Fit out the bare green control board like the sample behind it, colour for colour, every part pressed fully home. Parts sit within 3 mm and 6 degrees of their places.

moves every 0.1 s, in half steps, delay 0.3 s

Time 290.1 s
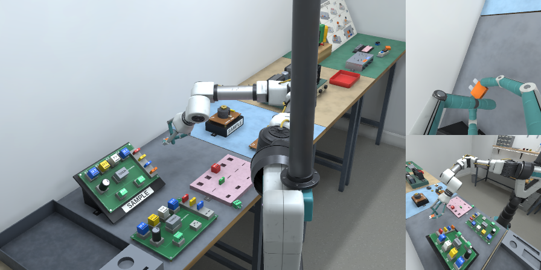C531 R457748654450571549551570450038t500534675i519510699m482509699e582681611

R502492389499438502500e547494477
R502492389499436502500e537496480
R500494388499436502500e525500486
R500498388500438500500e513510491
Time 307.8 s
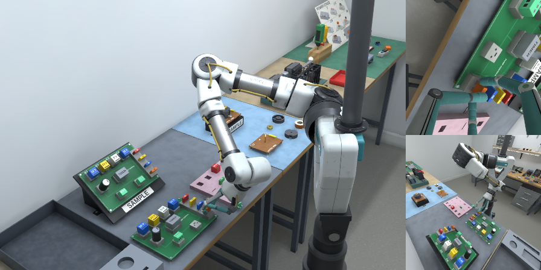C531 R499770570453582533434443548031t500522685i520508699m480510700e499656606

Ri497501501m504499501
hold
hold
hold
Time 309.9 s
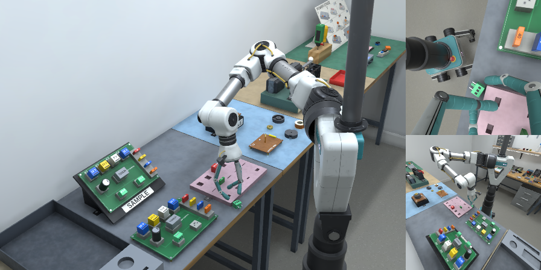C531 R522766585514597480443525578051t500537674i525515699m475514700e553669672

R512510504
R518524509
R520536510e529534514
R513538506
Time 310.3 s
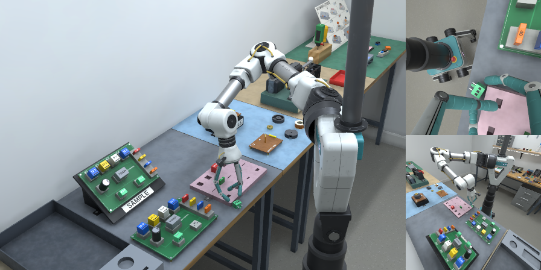C531 R522768585515597479444526578051t500537674i525515699m475514700e554670673

R505532503
R500524500
hold
R502506496
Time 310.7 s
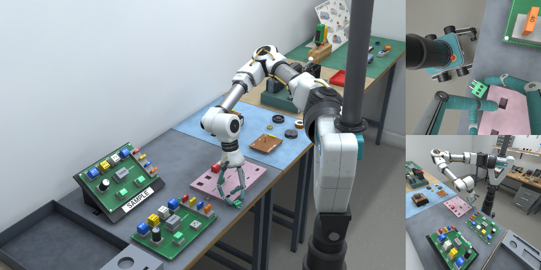C531 R525774587515597479444526578051t500537674i525515699m475514700e556674674

hold
hold
hold
Ri490494500m510495499
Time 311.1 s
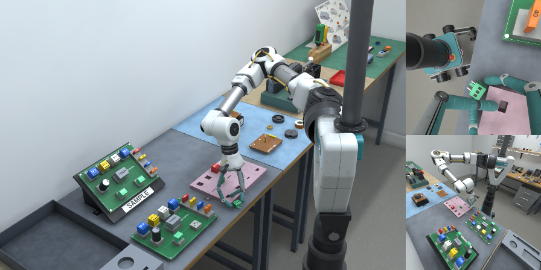C531 R525776587515597479444526578051t500537674i525515699m475514700e556676674

Ri491495502m509495501
Ri491495501m509495501
Ri490494500m509495501
R501498498i488494499m510495500
Ri487496498m513496499
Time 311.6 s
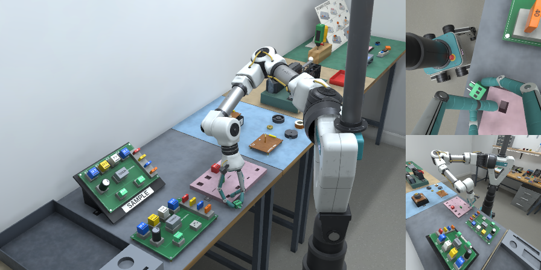C531 R525777587515597479444526578040t500537674i518510701m482510700e556676674

Ri487498498m514498498
Ri488499498
hold
hold
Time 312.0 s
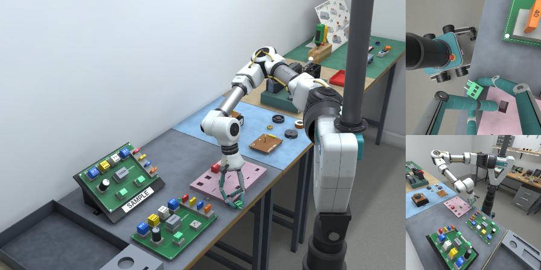C531 R525776587515597479444526578036t500537674i517506703m483506703e556676674

R500478500500502500500
R493456505500506500500
R474438525499516502500
R452438548500524500500
R431452571500532500500
R419468582500534500500
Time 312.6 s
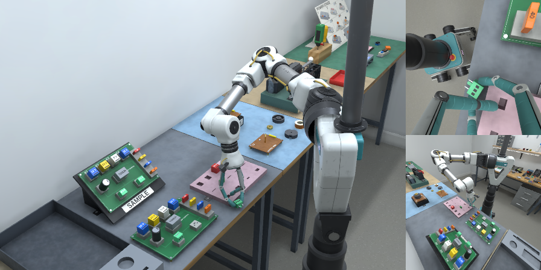C531 R524772588515597479445526580037t500537674i517507703m483507703e559674675

R412484588500534500500e531498509
R408492591500534500500e518498504
R407496592500534500500e504494502
R408498591502534501500e496500498
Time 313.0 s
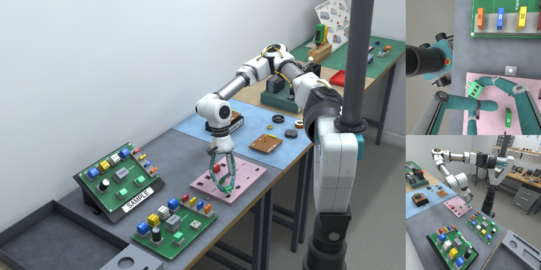C531 R514765598511597476459526587037t500537674i517507703m483507703e566674677

R408498591502534501500e490502497
R409500589502534501500e480504495
R411508590502534501500e477502493
R413516586501534503500e469502491
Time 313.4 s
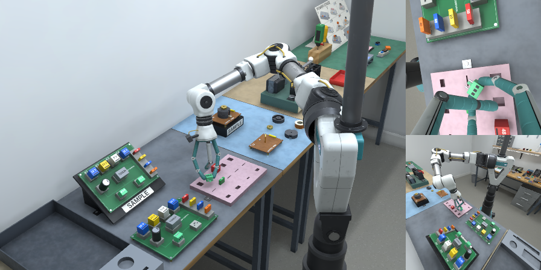C531 R497764615506596474478527594037t500537674i517507703m483507703e567673677

R425532574501532503500
R443546556502528501500
R465554534502518501500
R483550516502510501500
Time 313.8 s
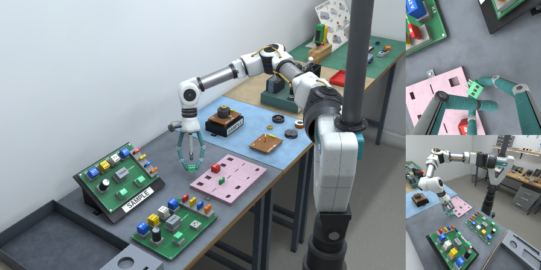C531 R478766633500596473501527596037t500537674i517507703m483507703e561674675

R496534504
hold
hold
hold
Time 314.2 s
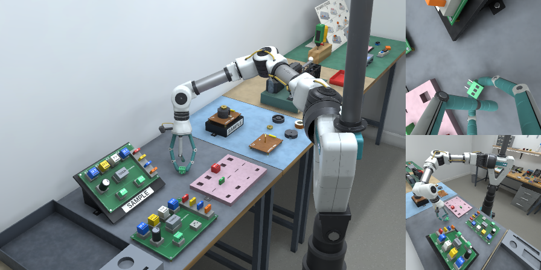C531 R472774640498596474511527596037t500537674i517507703m483507703e557676674

Ri511507500m489507500
Ri511506500m489506500
Ri511506500m489506500
Ri508505499m492505499
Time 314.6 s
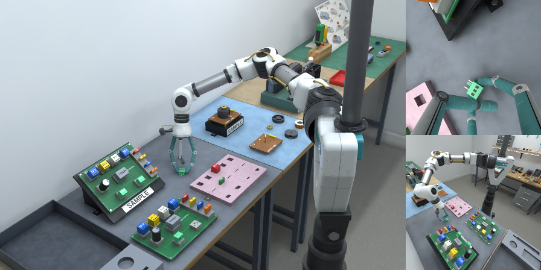C531 R471776640497596474512526596036t500537674i517506703m483506703e557676674

Ri505505498m495505498
Ri501503498m499503498
Ri496499500m503499500
Rm505498501
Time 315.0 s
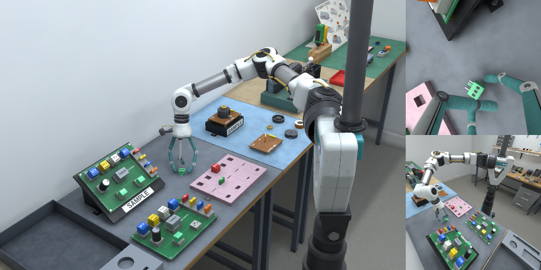C531 R471777640497597474511526596054t500537674i528513703m472513703e557676674

Ri496498500m504498500
Rm504499498
Ri499500499m502500498
Ri500501499m500501499
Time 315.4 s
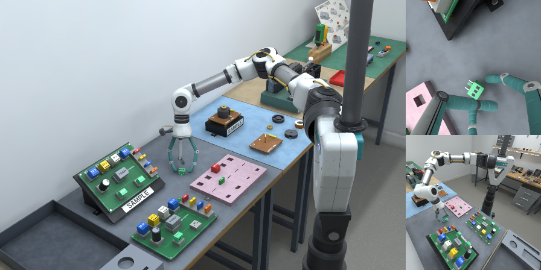C531 R471777640497597474511526596053t500537674i527514702m472514702e557677674

Ri500501499
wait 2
R502496501486500502500
R503494504469500505500
R504496511454500506500
R505496513447500507500
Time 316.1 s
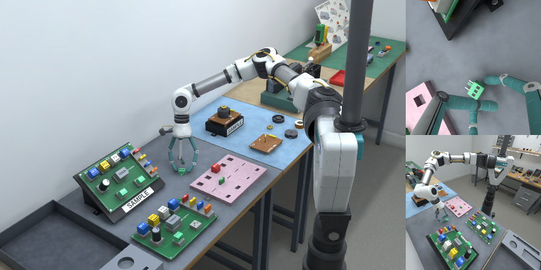C531 R471777640497597474511526596050t500537674i525514700m475514700e557676674

R503498513446500509500
R502500510449500508500
R501502507459500506500
R502502505469500505500
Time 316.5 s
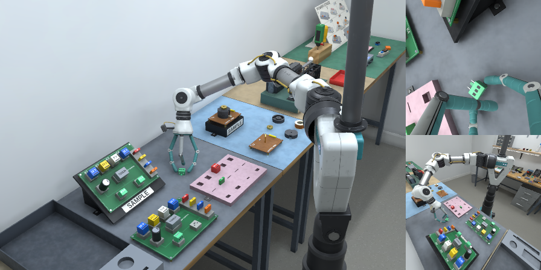C531 R472776640495588452510548587050t500537674i525514700m475514700e560681675

R502502501480500504500
hold
hold
hold
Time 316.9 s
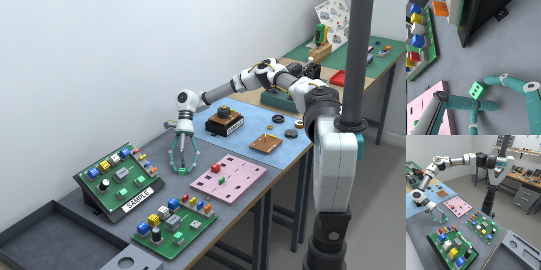C531 R471775640492572431508570571050t500537674i525514700m475514700e560688674

hold
hold
Ri490495500m511494500
Ri490495501m510495501
Ri490494501m510494501
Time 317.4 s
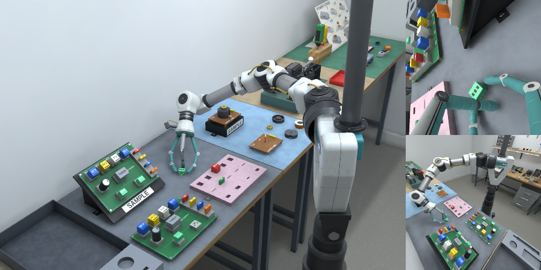C531 R471776640491568428507573568050t500537674i525514700m475514700e560690674

Ri489494500m511494500
Ri487494498m513494498
Ri486495497m514496497
Ri487497497
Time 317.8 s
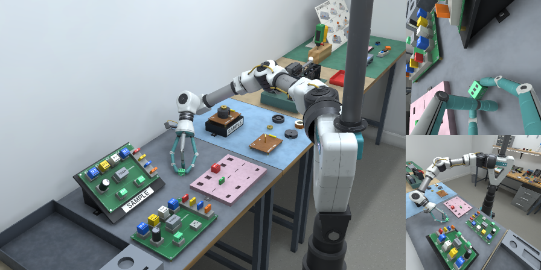C531 R471776640491568428507573568039t500537674i518509702m483509702e560690674

Ri487498497m513499497
hold
hold
hold
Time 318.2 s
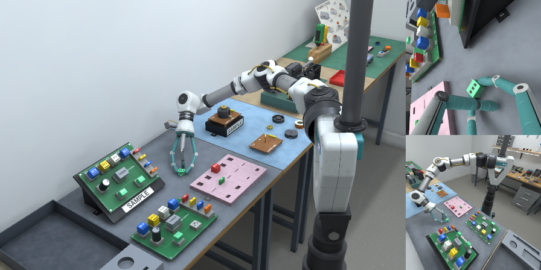C531 R471776640491568428507573568036t500537674i518506703m483506703e560690674

hold
R504496497
hold
hold
R502496496
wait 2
R502474496
R504450493504498500500e502476505
R504420479514492498500
R507406459525482499500
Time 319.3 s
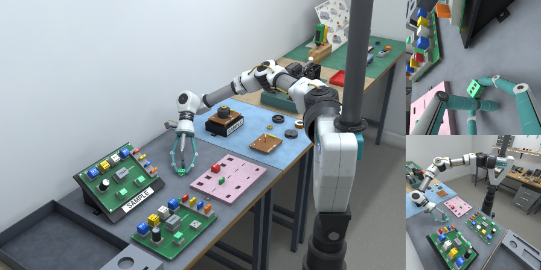C531 R471775640491568428507573568036t500537674i518506703m483506703e560690674

R510410431537474498500
R515428411547468499500
R518450397553466502500
R519466389553464506500
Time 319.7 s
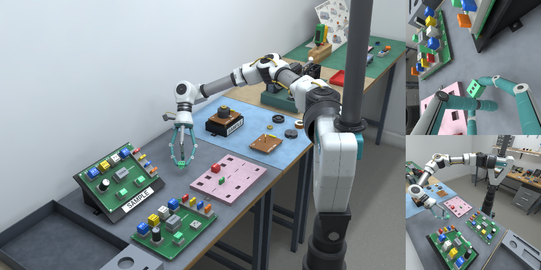C531 R472763636496575434503566575036t500537674i518506703m483506703e562683676

R522478384552464508500e443452476
R524484380550464512500e431450468
R525490378549466513500e421448461
R527494377548466515500e412448447
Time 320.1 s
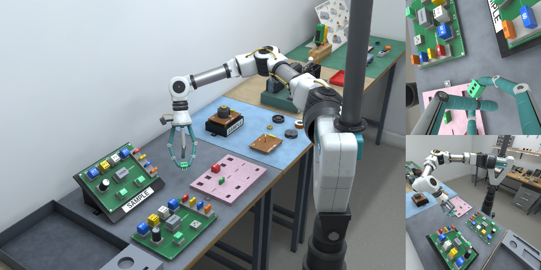C531 R476756620505592461485539591036t500537674i518506703m483506703e557675674

R529496378547466519500e405446435
R529496378546466520500
R531498379544466524500
R532500382545466527500
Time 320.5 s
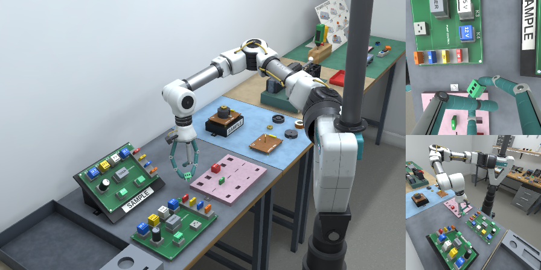C531 R480755598501600496460504592036t500537674i518506703m483506703e539662664

R532502382544466529500
R533504385542466532500
R534510387539466533500e399468312
R533516393536466536500
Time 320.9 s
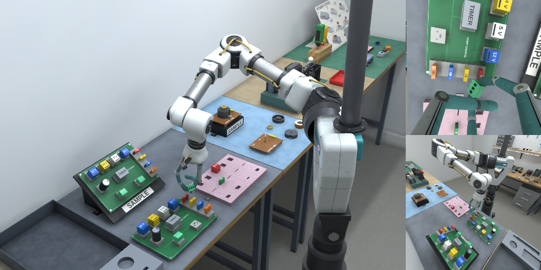C531 R483755582486597519446476581036t500537674i518506703m483506703e523655649

R530526408532468534500
R526536426529472532500
R518544451520478523500
R512544470513486515500
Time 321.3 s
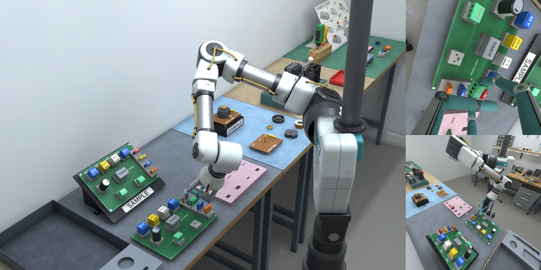C531 R487756563461585536439447559036t500537674i518506703m483506703e504648616

R506530487
hold
hold
R503500499
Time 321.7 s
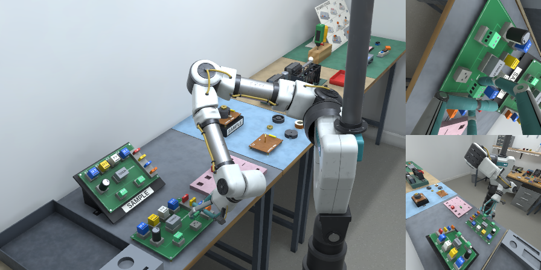C531 R488763555446574540441432544036t500537674i518506703m483506703e496654590

hold
hold
hold
R501498498
hold
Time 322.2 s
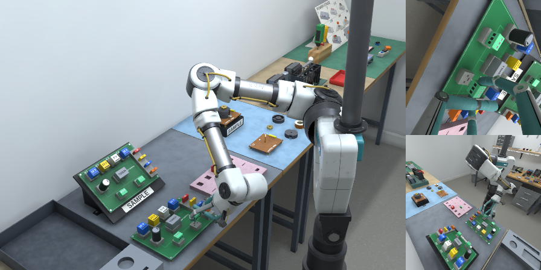C531 R489764555445573540441432543036t500537674i518506703m483506703e496656587

hold
R500506500498500499500
R502512501498498499500
R502518501498498499500
R501520498
R502518496
R502514496
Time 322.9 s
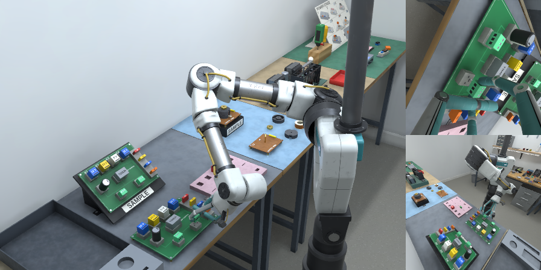C531 R488766555446574539440433544036t500537674i518506703m483506703e496657588

hold
R501506498
hold
hold
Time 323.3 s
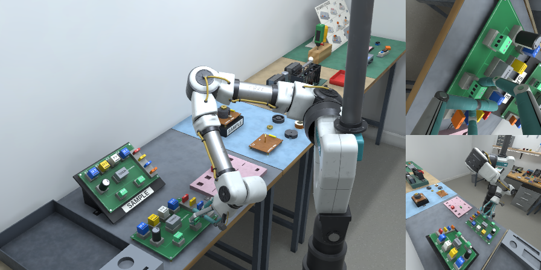C531 R488769555445574539440433544037t500537674i517508703m483508703e495659587

hold
Rt500483513
hold
Rt500482512
hold
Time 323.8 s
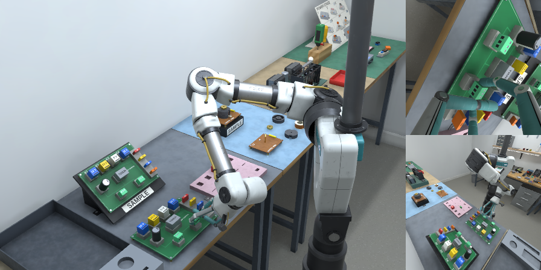C531 R489769555445574539440433544037t500537674i517509703m483509703e495659587

hold
Rt500492504
hold
hold
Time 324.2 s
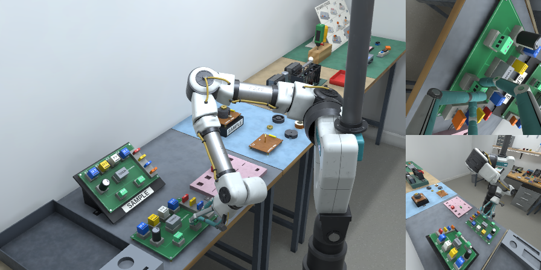C531 R489769555445574539440433544025t500518688i517508703m483508703e495659587

Rt500496503
Rt500495504
Rt500493505
Rt500491506
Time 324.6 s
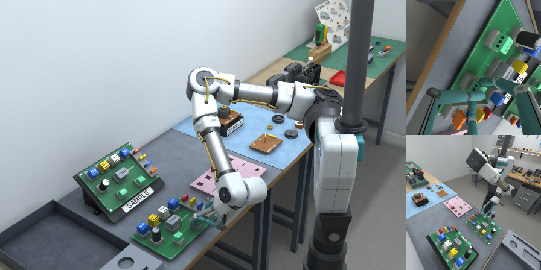C531 R489769555445574539440433544023t500517688i517508703m483508703e495659587

Rt500488506
Rt500486506
R498506499
R498508499
